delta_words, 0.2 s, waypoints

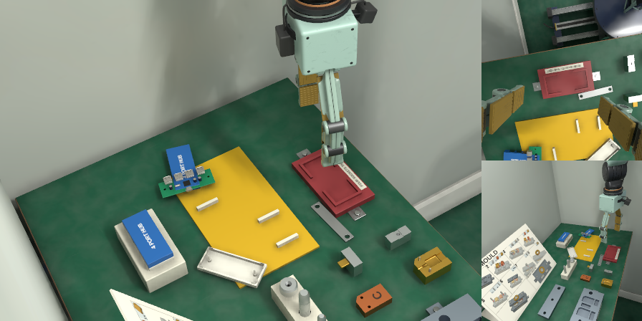R 56 859 867, 0 100 0, 20 0 -98, 132. Camera 996, -6 73 68, 100 8 0

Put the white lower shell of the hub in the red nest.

R left 1 down 1 near 2 tipaway 0 close 4
